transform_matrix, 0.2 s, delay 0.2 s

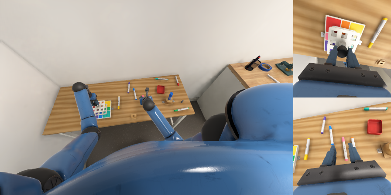R 517 -116 158, 71 -5 -71, -7 -100 0, 40. L 579 298 139, 0 -1 -100, -10 -100 1, 31. Base. Camera 96 -18 872, 50 -14 -86, -27 -96 0
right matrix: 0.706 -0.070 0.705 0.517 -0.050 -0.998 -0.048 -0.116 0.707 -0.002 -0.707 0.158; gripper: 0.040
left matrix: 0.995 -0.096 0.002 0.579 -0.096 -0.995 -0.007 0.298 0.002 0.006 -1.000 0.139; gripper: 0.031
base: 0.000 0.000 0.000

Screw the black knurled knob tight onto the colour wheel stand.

right matrix: 0.706 -0.070 0.705 0.517 -0.051 -0.998 -0.048 -0.116 0.707 -0.002 -0.707 0.158
left matrix: 0.995 -0.097 0.002 0.579 -0.097 -0.995 -0.005 0.298 0.003 0.005 -1.000 0.135; gripper: 0.000
